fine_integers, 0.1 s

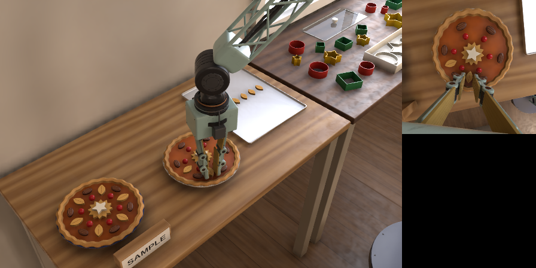R 680 -576 59, 0 0 -100, -94 35 0, 24. Camera 1292 67 998, -49 -55 -67, -74 67 -1
67962,-57618,5942,17896,-25794,-37,2412

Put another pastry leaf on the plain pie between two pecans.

67404,-58043,8102,18010,-25715,-34,2411
